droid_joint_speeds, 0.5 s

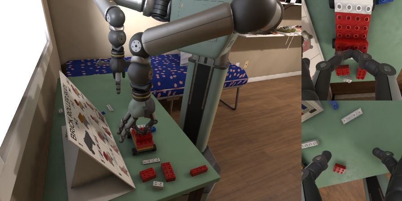R joints 112 53 -124 134 -69 -2 -58, 381 -250 135, 1 -1 -100, -71 -71 0, 75, tips 0 -47 145, 23 98 134, 0 46 146, -23 102 129. L joints 98 8 -116 84 -69 13 132, 524 31 95, -6 4 -100, -83 56 7, 0, tips 0 9 142, 23 -87 141, 0 -3 145, -23 -87 141. Torso joints 682. Base. Camera 928 354 530, -70 -51 -50, -62 79 5

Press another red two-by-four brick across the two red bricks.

[0.00, -0.01, 0.00, -0.02, 0.00, 0.01, -0.01, 0.40, 0.000, 0.000, 0.000, 0.000, 0.000, 0.000, 0.000, 0.000, 0.000, 0.000, 0.000, 0.000, -0.03, -0.01, -0.01, -0.04, 0.02, -0.01, -0.02, 1.00, 0.000, 0.034, 0.019, 0.000, -0.035, -0.025, 0.000, -0.050, 0.031, 0.000, -0.036, -0.025, -0.001, 0.000, 0.000, 0.000]
